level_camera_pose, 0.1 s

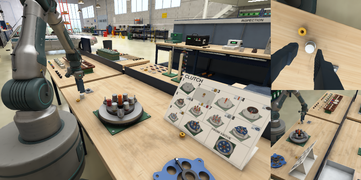R -413 430 945, 0 100 0, -60 0 80, 45. Base. Camera 494, 0 42 91, 100 1 0
R397607486500600500440500580045 B500500500

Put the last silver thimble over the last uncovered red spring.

R397609486
